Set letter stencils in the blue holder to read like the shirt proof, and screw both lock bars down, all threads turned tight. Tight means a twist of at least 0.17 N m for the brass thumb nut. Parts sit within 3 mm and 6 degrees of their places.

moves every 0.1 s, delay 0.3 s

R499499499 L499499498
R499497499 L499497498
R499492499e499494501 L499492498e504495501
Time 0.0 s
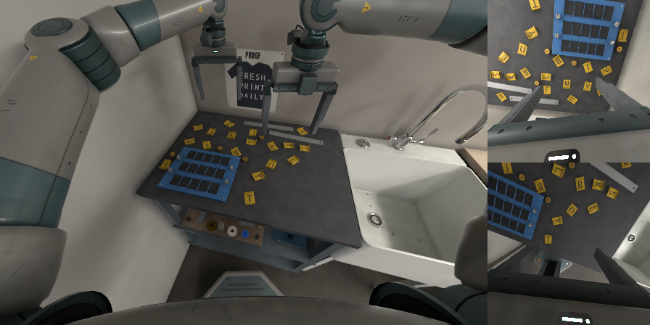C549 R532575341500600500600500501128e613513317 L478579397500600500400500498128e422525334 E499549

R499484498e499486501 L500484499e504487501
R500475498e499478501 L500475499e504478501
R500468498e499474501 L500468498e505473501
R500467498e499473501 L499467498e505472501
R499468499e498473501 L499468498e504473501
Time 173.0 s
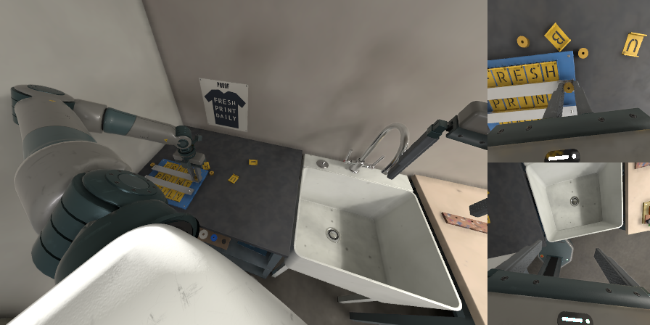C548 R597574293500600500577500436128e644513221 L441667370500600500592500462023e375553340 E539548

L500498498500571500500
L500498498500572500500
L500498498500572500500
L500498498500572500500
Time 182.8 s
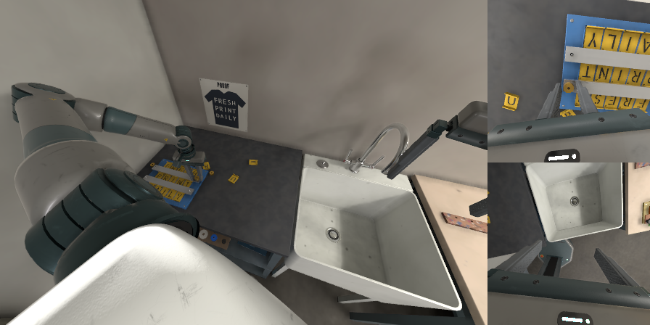C548 R597574293500600500577500436128e644513222 L441667370500600499400500508035e376552341 E539548

L512483509500472500503
L516494512500461500500
L518498515500456500500
L519499515500455500500
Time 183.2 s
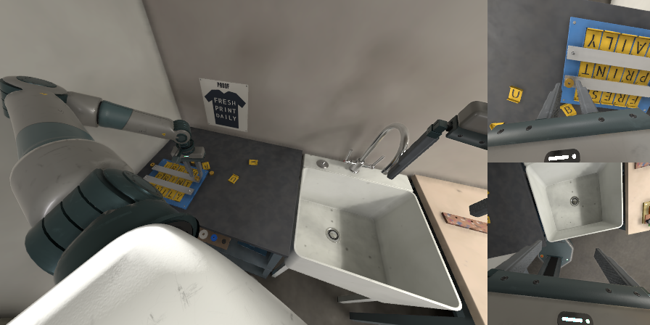C548 R597574293500600500577500436128e644513222 L442660371500600500400500500036e375548340 E539548

L520499515500455500500
L520498514501455500500
L519498514501454500500
L517499513501454500500
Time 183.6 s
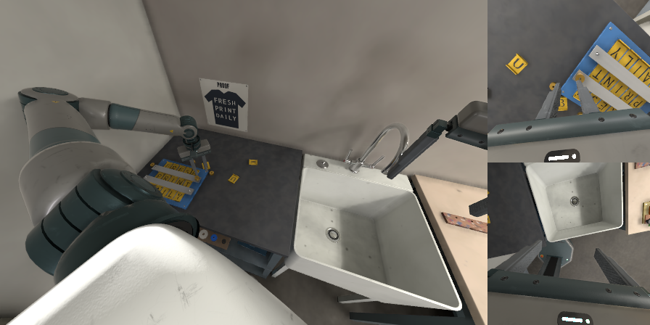C548 R597574293500600500577500436128e644513222 L448660376500600500412500452038e377555342 E539548

L515501512500454500500
L512506509500454500500
L508509506501457500500
L505508502501469500500
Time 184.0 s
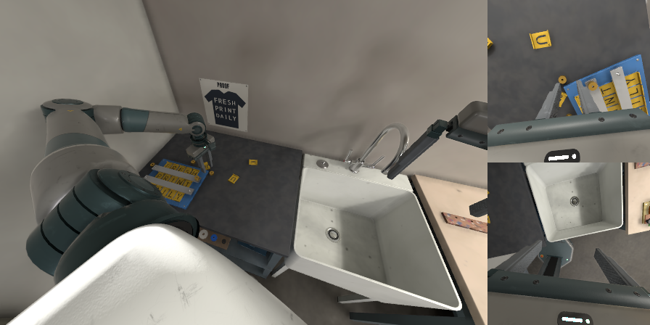C548 R597574293500600500577500436128e644513222 L454660381500600500448500414038e381564345 E539548

L502504500
hold
hold
hold
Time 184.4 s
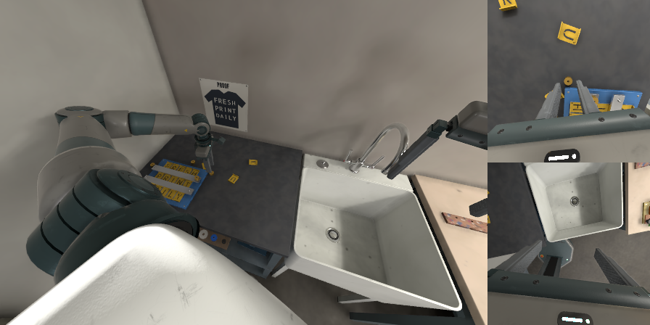C548 R597574293500600500577500436128e644513221 L457662383500600500491500400038e384570346 E539548

L500506499500497500500
L500514500500494500500
L500521500500491500500
L500522500500491500500
L500520499
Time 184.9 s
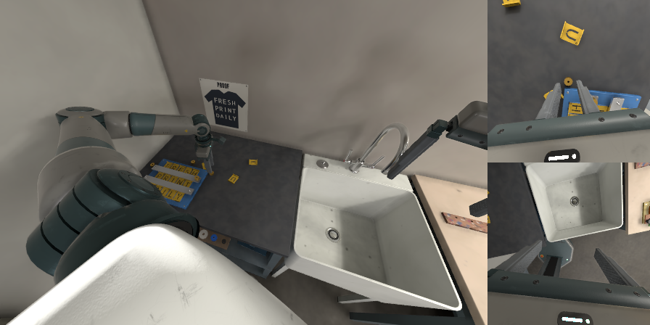C548 R597574293500600500577500436128e644513222 L457663383500600501494501400038e384570346 E539548

L500517498
L500513498
L500509499
L500505499
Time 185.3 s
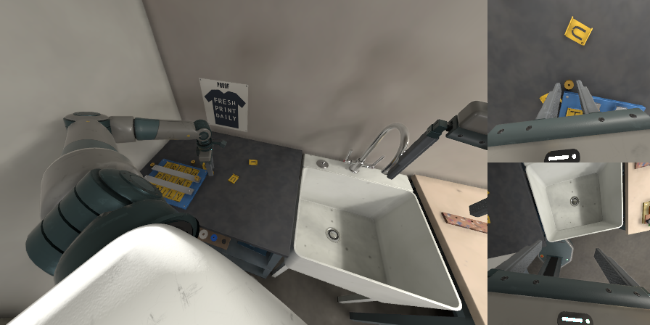C548 R597574293500600500577500436128e644513222 L457670384500600500503500400038e385575347 E539548

hold
hold
L500498499501500500478
hold
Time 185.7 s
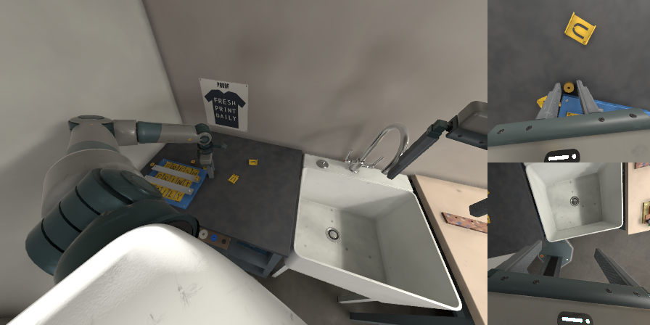C548 R597574293500600500577500436128e644513222 L457674384500600500504500400038e386577346 E539548

hold
hold
hold
hold
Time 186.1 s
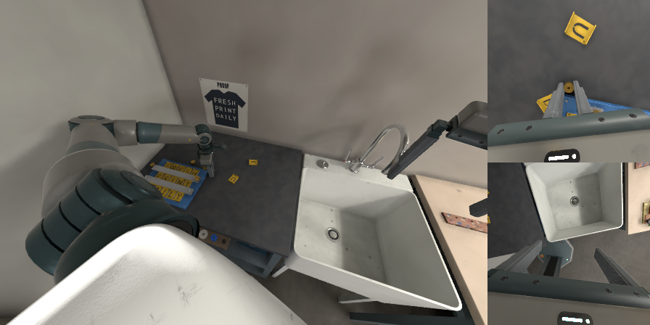C548 R597574293500600500577500436128e644513222 L457675384500600501504501400023e386577346 E539548

L500487498500500500490
L500475498
L500465499
L499463497500497500500
L496469493499486500500
L493477487499473500500
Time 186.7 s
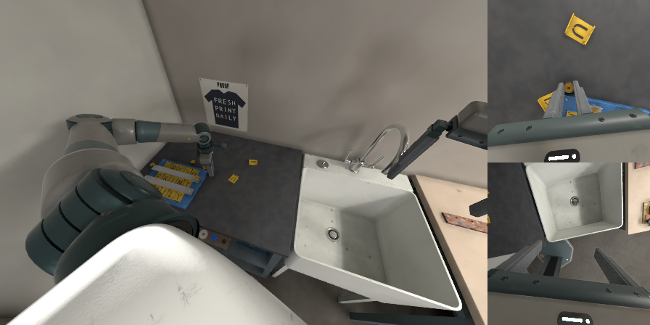C548 R597574293500600500577500436128e644513221 L457672383500600501504501400023e385575346 E539548

L490486484500463500500
L488493481500459500500
L487497480500457499500
L486499478500457499500
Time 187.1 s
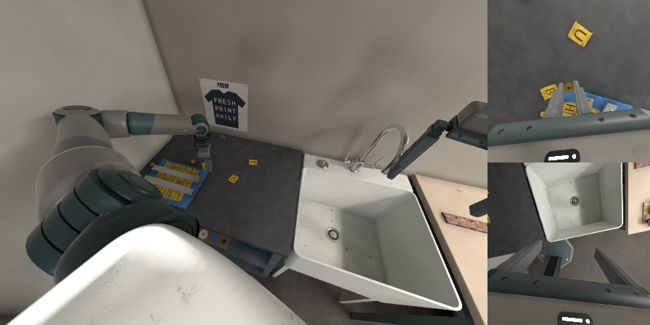C548 R597574293500600500577500436128e644513222 L456661382500600501517501401023e383568346 E539548

L485499476500457499500
L484499475500457500500
L484499475499457500500
L484499474499457500500
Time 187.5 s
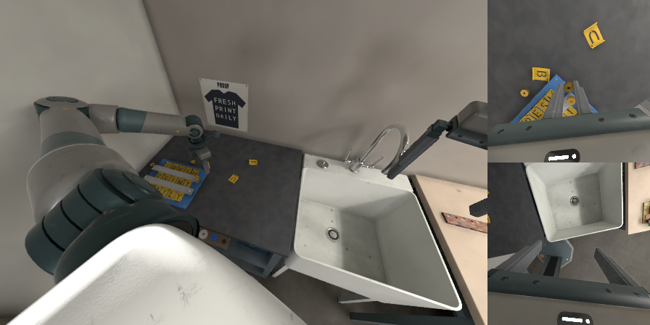C548 R597574293500600500577500436128e644513222 L452660376500600501561500421023e379560344 E539548

L483499475499457500500
L484499475500457500500
L484499476500457500500
L486498478500457500500e495482493
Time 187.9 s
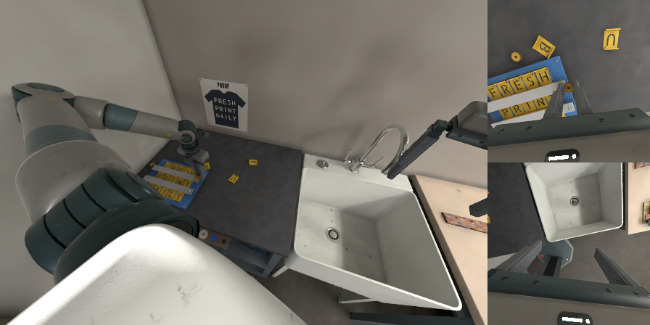C548 R597574293500600500577500436128e644513222 L446660368500600500591500459023e376551341 E539548

L487498479500457500500e495485493
L488499481500456500500
L489499482500456500500
L490500484500457500500
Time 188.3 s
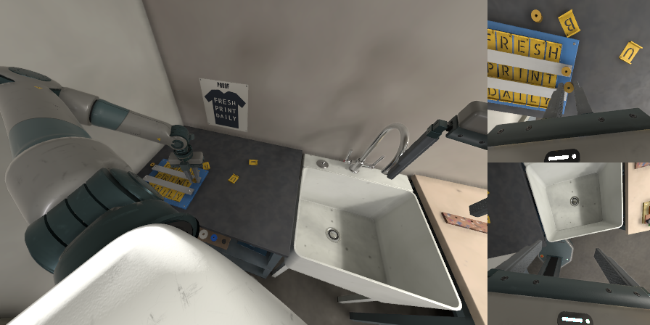C548 R597574293500600500577500436128e644513222 L441660361500600501600500508023e375543339 E539548

L492504486500457500500
L493507489500459500500
L496507493500471500500
L498504496500484500500
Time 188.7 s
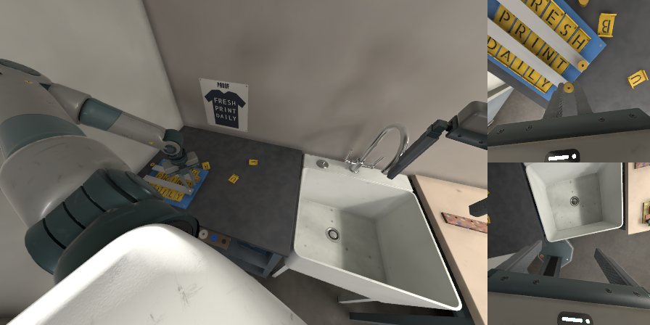C548 R597574293500600500577500436128e644513222 L437660355500600501584499555023e374538337 E539548

hold
hold
hold
hold
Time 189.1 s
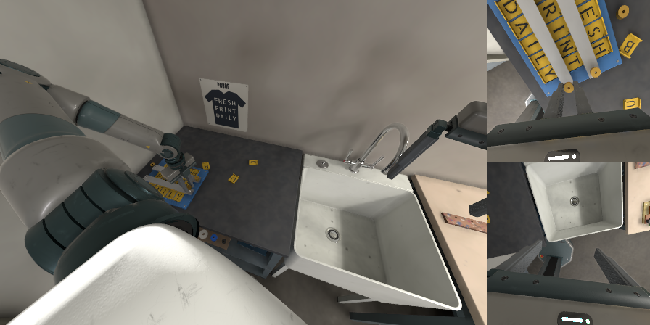C548 R597574293500600500577500436128e644513222 L435662353500600501558499582023e373539337 E539548

L500499498
L500501498
L500503497
L500505498500499500500
L500505498
L500506499
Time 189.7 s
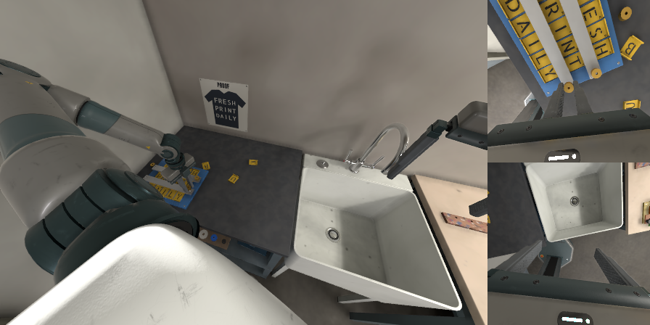C548 R597574293500600500577500436128e644513222 L435663353500600501557500582023e373539337 E539548

L500506499
L500506498
hold
hold
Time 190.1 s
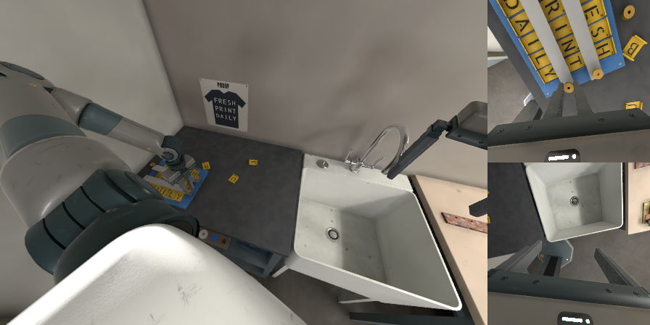C548 R597574293500600500577500436128e644513222 L435665352500600500556500583023e373540337 E539548

L500500498
hold
hold
L500500498500523500500
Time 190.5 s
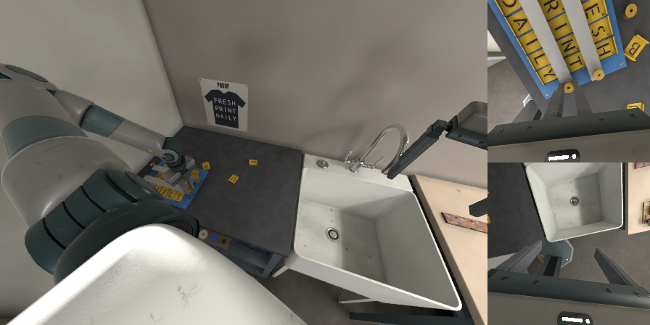C548 R597574293500600500577500436128e644513222 L435666353500600501556499583022e374542338 E539548

L500500498500546500500
L500500498500565500500
L500500498500570500500
L500500498500572501500
L500500498500572501500
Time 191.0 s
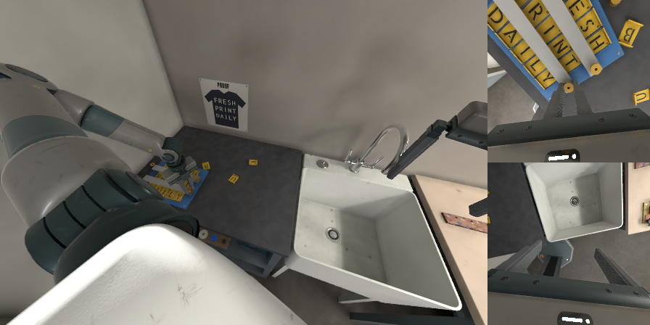C548 R597574293500600500577500436128e644513222 L435666353500600501578500563022e374541338 E539548

L500500498500573501500
L500500498500572500500
L500500498500572500500
L500500498501572500500
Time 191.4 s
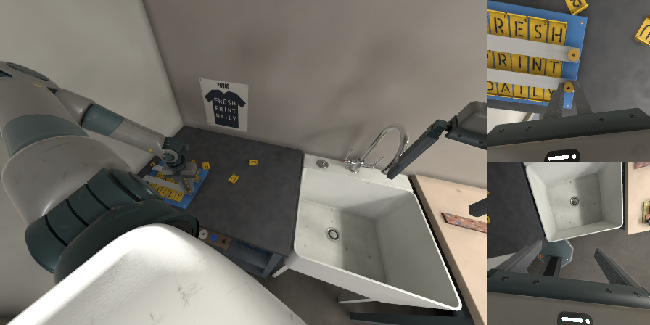C548 R597574293500600500577500436128e644513222 L435666353500600500599500486022e374541338 E539548

L500500498501573500500
L500500498501573500500
L500500498501573501500
L500500498501572501500
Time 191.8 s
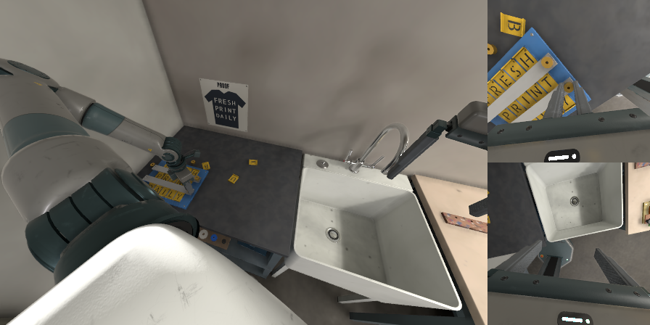C548 R597574293500600500577500436128e644513222 L435666353500600500557500418022e375540339 E539548

L500500498501572501500
L500500498500572500500
L500500498500573500500
L500499498500573500500
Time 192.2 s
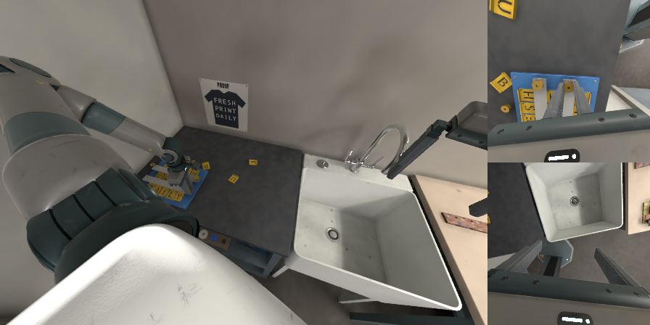C548 R597574293500600500577500436128e644513222 L435666353500600501478501402022e376539340 E539548

L500499498500572501500
L500499498500572501500
L500499498500572501500
L500499498500572501500
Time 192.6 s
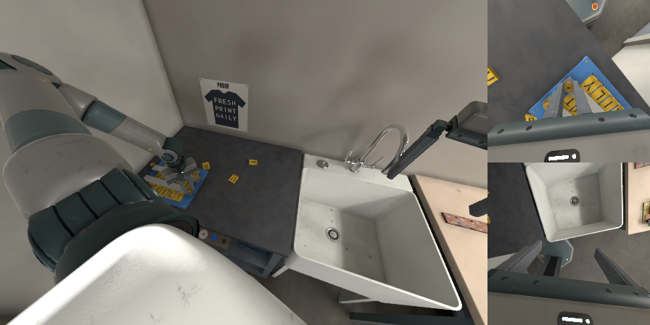C548 R597574293500600500577500436128e644513222 L435666353500600501413501451022e377538341 E539548

L500499498501572501500
L500499498501571501500
L500499498501572501500
L500499498501568501500
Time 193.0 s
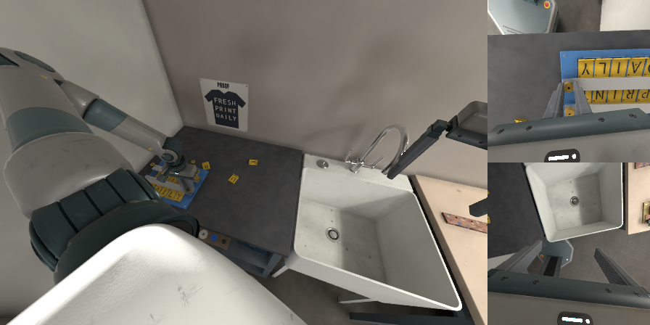C548 R597574293500600500577500436128e644513222 L435666353501600500405500531022e378536342 E539548

L500499498501549501500
L500499498501522500513
L500499498500486500500
L500499499500457500500
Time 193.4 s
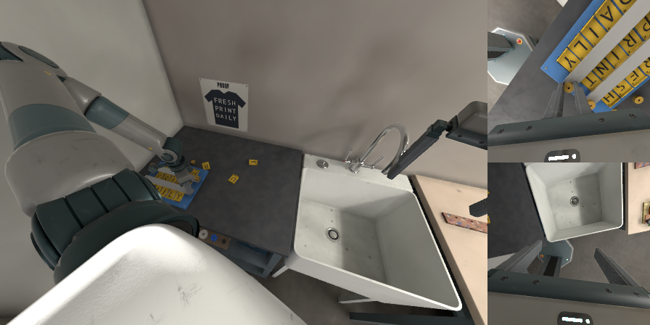C548 R597574293500600500577500436128e644513222 L435666352500600500456500590022e380534343 E539548

L500499499500439500500
L500499499500432500500
L500499499500430500500
L500499499500429500500
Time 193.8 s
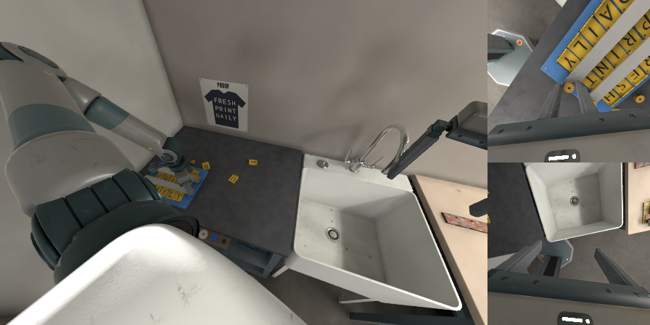C548 R597574293500600500577500436128e644513222 L435667352500600500442500582035e380534343 E539548

L500499498500428500500
L500499498500428500500
L501499498500429500500
L500499499500429500500
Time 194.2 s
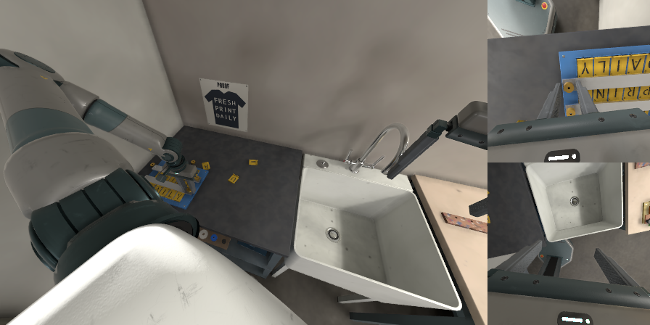C548 R597574293500600500577500436128e644513222 L435667353500600500401500515035e378537342 E539548

L500499499500429500500
L500499499500429500500
L500499498500429499500
L500499498501429499500
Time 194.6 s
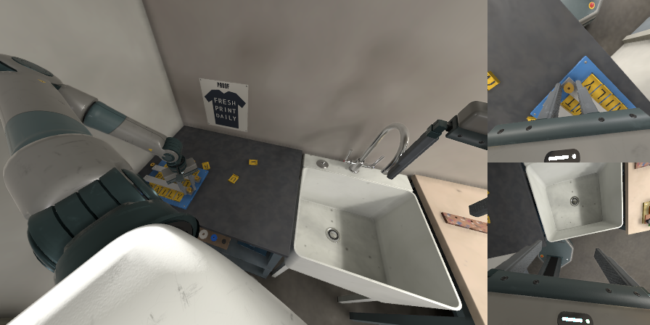C548 R597574293500600500577500436128e644513222 L435667352500600500422500437035e376539340 E539548

L500499498501428500500
L500499499500428500500
L500499499500429500500
L500499499500429500500
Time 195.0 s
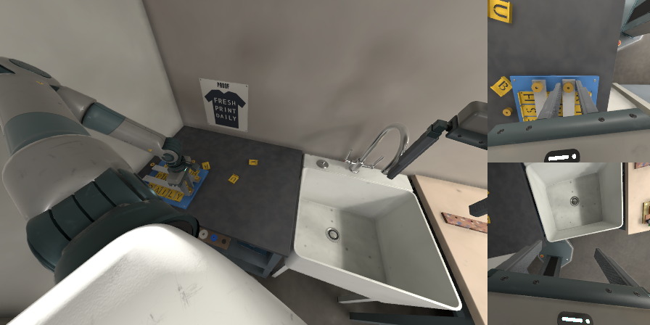C548 R597574293500600500577500436128e644513222 L435667352500600501493501400035e376539340 E539548

L500499498500429500500
L500499498500429499500
L500499499500429499500
L500499499500429500500
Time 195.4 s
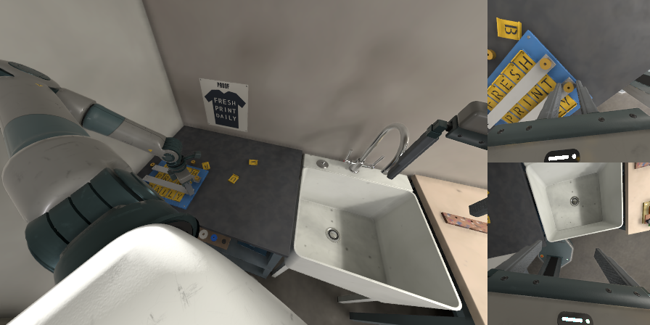C548 R597574293500600500577500436128e644513222 L435667352500600500568500427035e375541339 E539548

L500498499500428500500
L500499498500428500500
L500499499500429500500
L500499499500429500500
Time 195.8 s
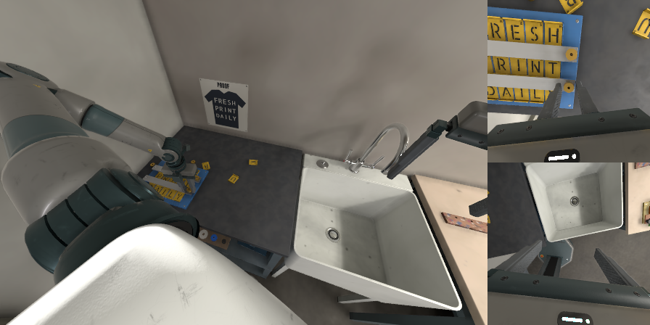C548 R597574293500600500577500436128e644513222 L435667352500600500600500500035e374541338 E539548

L500499499500429500500
L500498499500432500500
L500499498500451500500
hold
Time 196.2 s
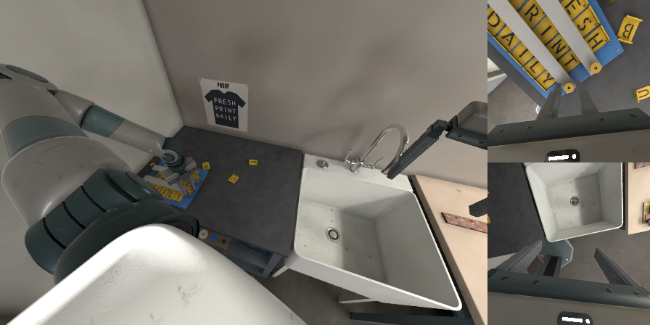C548 R597574293500600500577500436128e644513222 L435667352500600500568500573035e374542338 E539548

hold
L500499499500498500481
hold
hold
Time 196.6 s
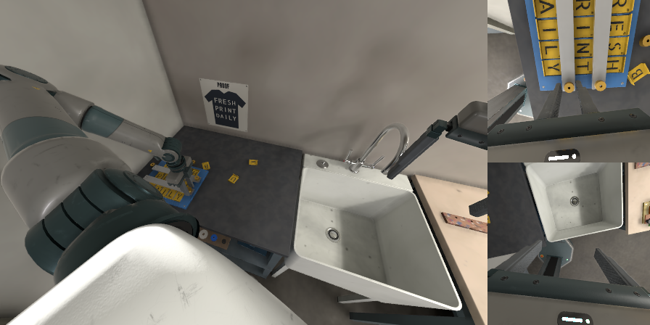C548 R597574293500600500577500436128e644513222 L435667352500600500522500598035e373542337 E539548

hold
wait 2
L500499498500523500490
L500499498500546500500
L500499498501564500500
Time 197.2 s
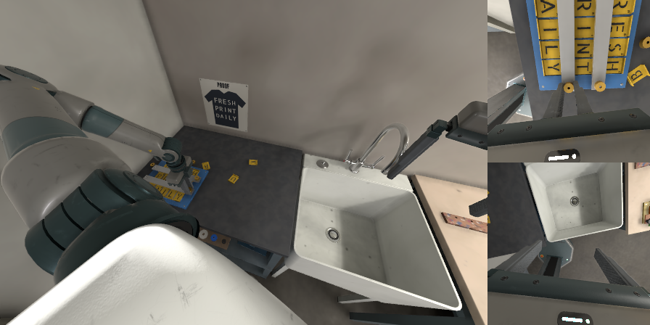C548 R597574293500600500577500436128e644513222 L435667353500600500521500598023e373542337 E539548

L500499498501569500500
L500498498501571501500
L500498498501571501500
L500498498501571500500
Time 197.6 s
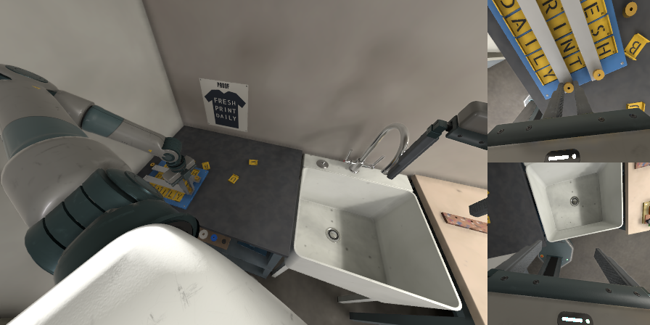C548 R597574293500600500577500436128e644513222 L435667352500600500565500576023e374542338 E539548

L500498498500571500500
L500498498500571500500
L500498498500571500500
L500498498500571501500
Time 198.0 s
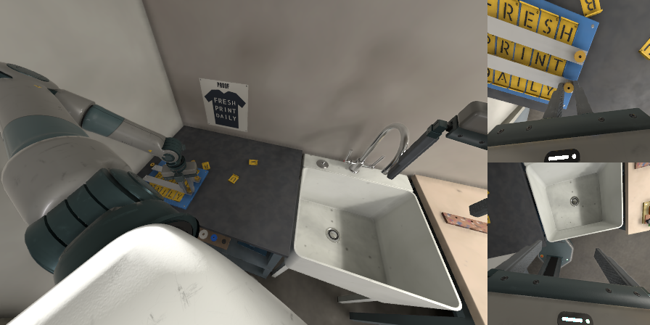C548 R597574293500600500577500436128e644513222 L435667352500600501600500504023e374541338 E539548

L500498498500571501500
L500498498500571501500
L500498498501571501500
L500498498501571501500
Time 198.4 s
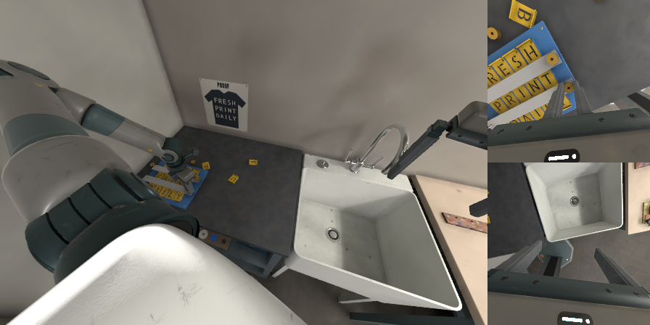C548 R597574293500600500577500436128e644513221 L435667352500600500571500430023e375540339 E539548

L500498498501572501500
L500498498501572501500
L500498498501571500500
L500498498501571500500
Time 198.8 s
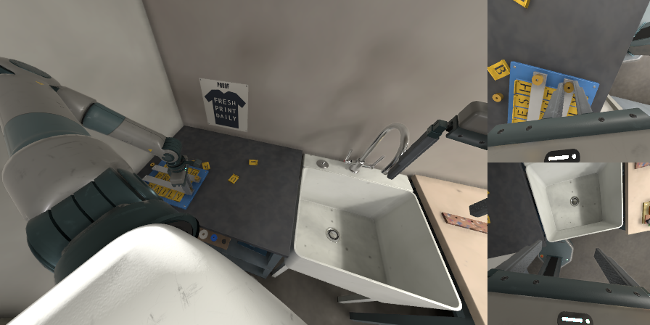C548 R597574293500600500577500436128e644513221 L435667352500600500497500400023e375540339 E539548

L500498498501571500500
L500498498501571500500
L500498498501571500500
L500498498501571500500
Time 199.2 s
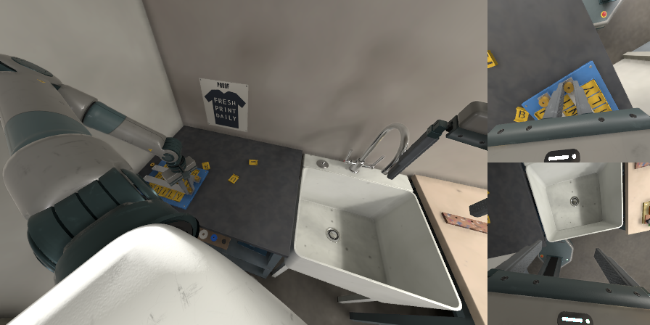C548 R597574293500600500577500436128e644513221 L435667352500600500425500434023e376539340 E539548

L500498498501572500500
L500498498501572500500
L500498498500571500500
L500498498500571501500
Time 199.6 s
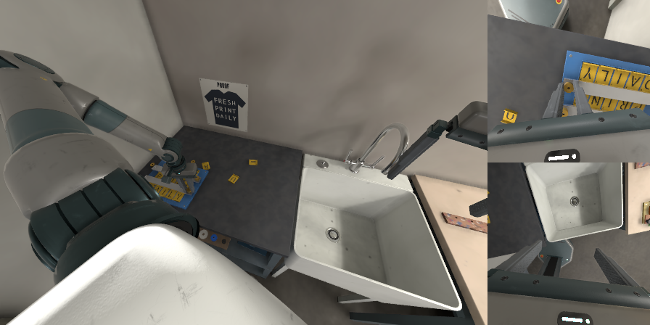C548 R597574293500600500577500436128e644513221 L435667352500600500400500510023e377537341 E539548

L500498498500567501500
L500498498500548501500
L500498498501522501512
L500498498501487500500
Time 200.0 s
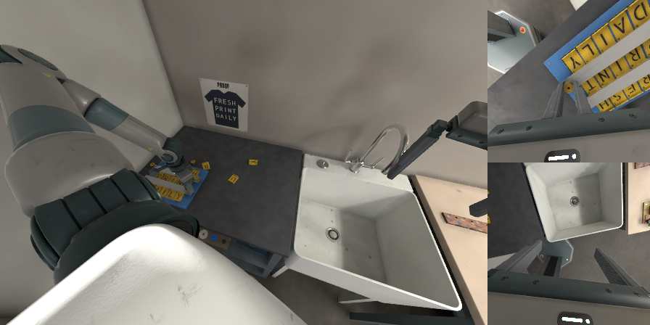C548 R597574293500600500577500436128e644513222 L435667352500600500439500580023e379535343 E539548

L500498498501458500500
L500499499500439500500
L500499499500431500500
L500499499500429500500
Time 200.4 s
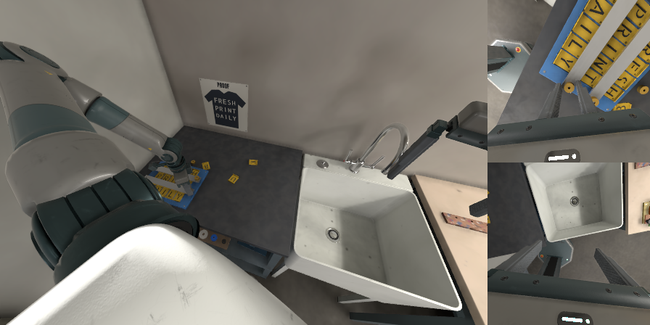C548 R597574293500600500577500436128e644513222 L435667352500600501456499590035e380534344 E539548

L500499499500429500500
L500499498500429499500
L500499498500429499500
L500498499500429499500
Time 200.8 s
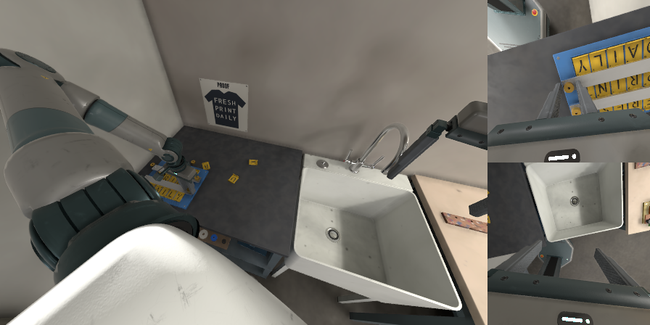C548 R597574293500600500577500436128e644513222 L435667352500600501406500533035e378537342 E539548

L500498499500429500500
L500499499500429500500
L500499499500428500500
L500499498500428499500
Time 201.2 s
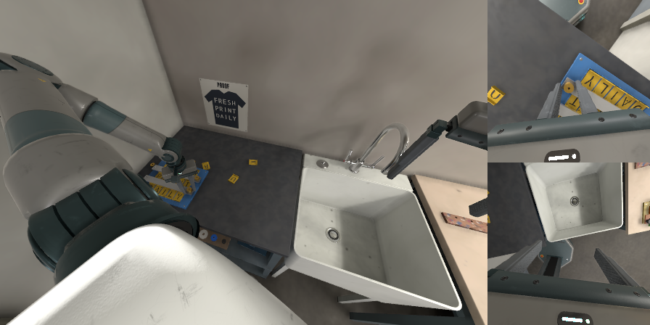C548 R597574293500600500577500436128e644513222 L435667352500600501411501454035e377538341 E539548

L500499499500429499500
L500499498500429500500
L500499499500429500500
L500499498500429500500
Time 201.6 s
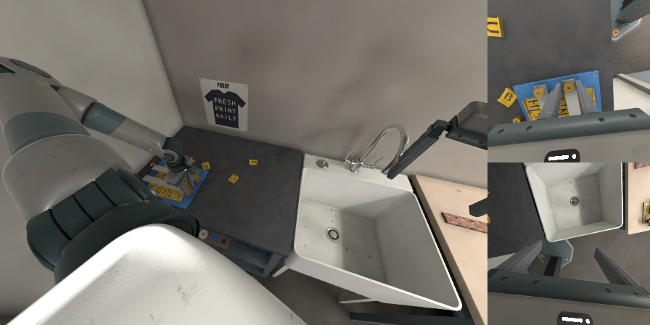C548 R597574293500600500577500436128e644513222 L435667352500600500474500403035e376539340 E539548

L500499499500429500500
L500499498500429500500
L501499499500428500500
L500499498501428500500
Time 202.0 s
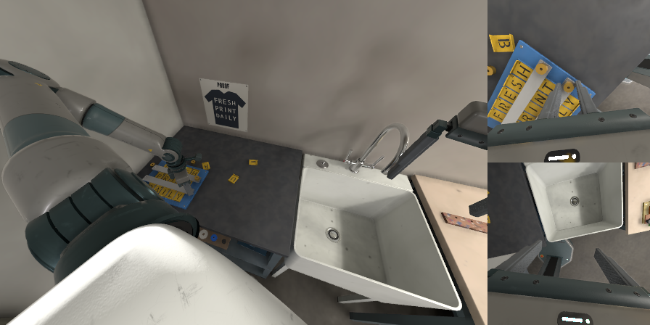C548 R597574293500600500577500436128e644513222 L435667352500600500553500415035e375540339 E539548

L500499499501429500500
L500499499501429500500
L500499499500429499500
L500499498500429499500
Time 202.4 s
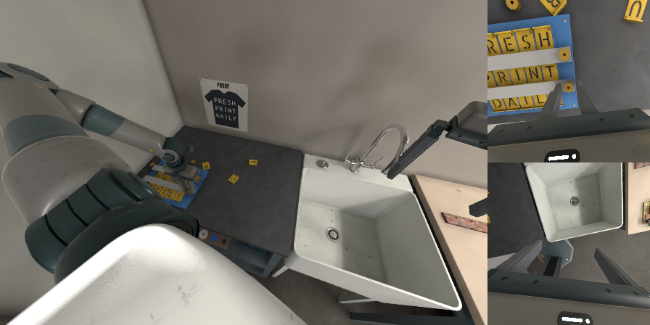C548 R597574293500600500577500436128e644513222 L435667352500600500598500481035e374541338 E539548

L500498498500429499500
L500498498500429500500
L500498499500432500500
L500499499500451500500
